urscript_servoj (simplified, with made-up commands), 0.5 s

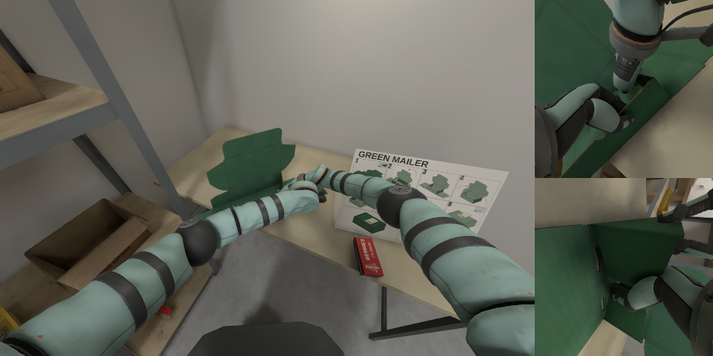R joints 73 30 -93 40 -30 45 10, 647 -98 23, 69 26 -68, -47 87 -14, 0, tips 17 35 102, 18 45 105, 3 39 104. L joints 68 -4 -61 56 49 -107 125, 531 -96 57, 1 0 -100, -93 -37 -1, 0, tips 14 -35 103, 18 -44 105, 4 -44 104. Torso joints 263. Base. Head -3 39. Camera 131 -4 613, 71 -4 -71, -5 -100 1
right: servoj([1.2706, 0.5226, -1.6172, 0.7063, -0.5218, 0.7768, 0.1707])
right: rq_move(255)
right: set_thumb([0.017, 0.035, 0.102])
right: set_index([0.018, 0.045, 0.105])
right: set_middle([0.003, 0.039, 0.104])
left: servoj([1.1951, -0.0774, -1.0680, 0.9728, 0.8539, -1.8607, 2.1740])
left: rq_move(255)
left: set_thumb([0.014, -0.035, 0.103])
left: set_index([0.018, -0.044, 0.105])
left: set_middle([0.004, -0.044, 0.104])
set_torso([0.263])
set_base([0.000, 0.000, 0.0000])
set_head([-0.0489, 0.6794])

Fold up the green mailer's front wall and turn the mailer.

right: servoj([1.2107, 0.5354, -1.5342, 0.7245, -0.4976, 0.7384, 0.0535])
right: set_thumb([0.018, 0.066, 0.082])
right: set_index([0.015, 0.020, 0.091])
right: set_middle([0.005, 0.029, 0.097])
left: servoj([1.2274, -0.0385, -1.0761, 1.0370, 0.9401, -1.9286, 2.2120])
left: rq_move(246)
left: set_thumb([0.015, -0.032, 0.103])
left: set_index([0.018, -0.048, 0.106])
left: set_middle([0.003, -0.048, 0.105])
set_base([0.000, 0.000, -0.0002])
